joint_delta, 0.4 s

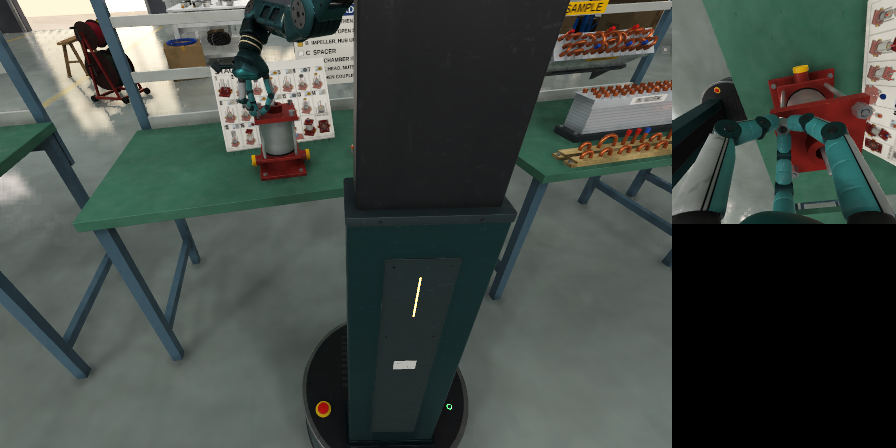R joints -37 46 46 39 -107 74, 442 362 996, 0 1 -100, 87 -49 -1, 12, tips 0 -16 151, 11 6 152, -12 7 152. Torso joints 823. Base. Camera -538 124 1328, 79 2 -62, 0 -100 -3

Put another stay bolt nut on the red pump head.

R501505479497512489488t500509495i489492493m512491493 B500500500
